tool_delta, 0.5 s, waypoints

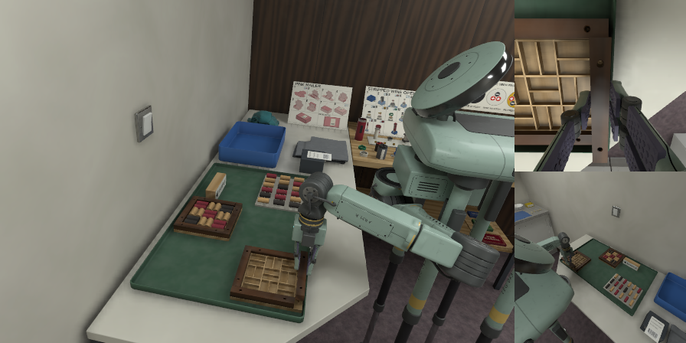R 172 662 722, 0 100 0, 98 0 -19, 21. Base. Camera 741, 3 46 89, 100 -6 0

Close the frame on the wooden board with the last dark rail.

R499501519500498499494 B500500500
